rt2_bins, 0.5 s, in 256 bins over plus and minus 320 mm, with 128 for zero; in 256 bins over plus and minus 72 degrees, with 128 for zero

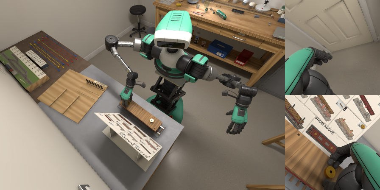R 479 -85 936, 6 0 -100, 99 12 6, 32, tips 16 24 124, 24 71 125, 7 71 125, -10 42 60, -22 40 54. L 240 539 1029, 0 0 -100, -90 -43 1, 96, tips 15 12 123, 21 -106 124, 4 -106 125, -13 -107 122, -28 -104 102. Base. Camera 777 366 1826, -39 -39 -84, -64 77 -5

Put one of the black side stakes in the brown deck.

0 128 128 135 128 128 128 171 128 128 128 128 128 128 128 128 128 128 128 129 128 128 128 128 128 128 128 128 128 0 128 128 128 128 128 128 128 128 128 128 128 128 128 128 128 128 128 128
